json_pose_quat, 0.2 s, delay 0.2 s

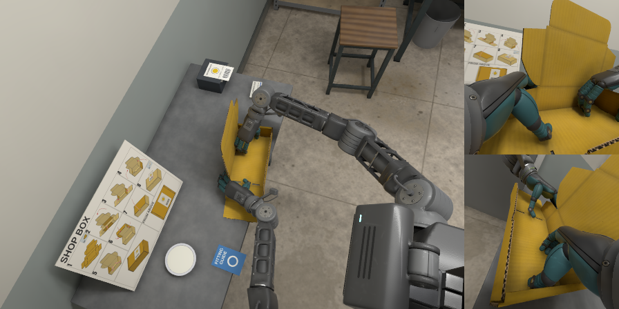R 574 -446 817, 2 0 -100, 31 95 1, 64, tips 18 5 125, 21 84 125, 4 84 125, -13 84 122. L 581 -286 831, 37 -69 -62, -91 -15 -38, 67, tips 13 -6 121, 22 -87 126, 4 -89 125, -12 -90 122. Base. Camera 347 133 1973, 22 -40 -89, -94 -34 -8
{"right": {"position": [0.574, -0.446, 0.817], "rotation": [0.012, 0.159, 0.987, 0.001], "gripper": 0.064, "thumb": [0.018, 0.005, 0.125], "index": [0.021, 0.084, 0.125], "middle": [0.004, 0.084, 0.125], "ring": [-0.013, 0.084, 0.122]}, "left": {"position": [0.581, -0.286, 0.831], "rotation": [0.122, 0.635, -0.640, 0.416], "gripper": 0.067, "thumb": [0.013, -0.006, 0.121], "index": [0.022, -0.087, 0.126], "middle": [0.004, -0.089, 0.125], "ring": [-0.012, -0.090, 0.122]}, "base": [0.000, 0.000, 0.000]}

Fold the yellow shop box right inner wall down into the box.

{"right": {"position": [0.579, -0.456, 0.810], "rotation": [0.004, 0.152, 0.988, 0.000], "gripper": 0.048, "thumb": [0.014, 0.008, 0.124], "index": [0.021, 0.079, 0.125], "middle": [0.004, 0.083, 0.125], "ring": [-0.019, 0.087, 0.120]}, "left": {"position": [0.572, -0.293, 0.825], "rotation": [0.098, 0.640, -0.634, 0.422], "gripper": 0.074, "thumb": [-0.002, 0.002, 0.119], "index": [0.023, -0.085, 0.126], "ring": [-0.012, -0.089, 0.122]}}
